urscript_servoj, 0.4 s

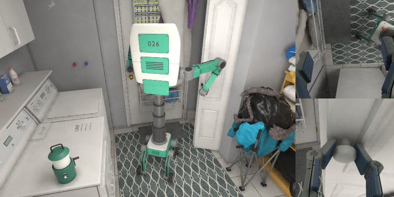R joints 109 49 -9 132 -43 85 -26, 388 -437 4, 92 2 -38, 2 -100 -1, 27. L joints 160 1 32 101 -8 -51 -19, 461 62 336, 13 -17 -98, -80 -61 0, 98. Torso joints 410. Base. Camera -1676 -437 998, 83 28 -48, 30 -95 -4
servoj([1.8993, 0.8578, -0.1563, 2.3054, -0.7530, 1.4792, -0.4463]) # right
rq_move(195) # right
servoj([2.7901, 0.0110, 0.5544, 1.7666, -0.1359, -0.8818, -0.3384]) # left
rq_move(39) # left
set_torso([0.410])
set_base([0.000, 0.000, 0.0000])

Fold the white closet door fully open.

servoj([1.9252, 0.8884, -0.3741, 2.2998, -1.0137, 1.5214, -0.3988]) # right
rq_move(254) # right
servoj([2.7859, 0.0086, 0.5533, 1.7621, -0.1366, -0.8822, -0.3389]) # left
rq_move(40) # left
